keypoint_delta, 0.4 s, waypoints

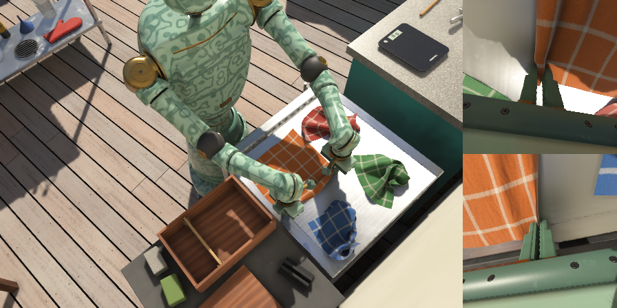R 62 1163 410, 0 100 0, 63 0 -78, 3. L 241 1163 556, -1 100 0, -64 -1 77, 9. Base. Camera 1177, -9 87 48, 99 10 0

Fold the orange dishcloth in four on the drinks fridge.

R500502500502499496497499503 L500502500504499496498499503
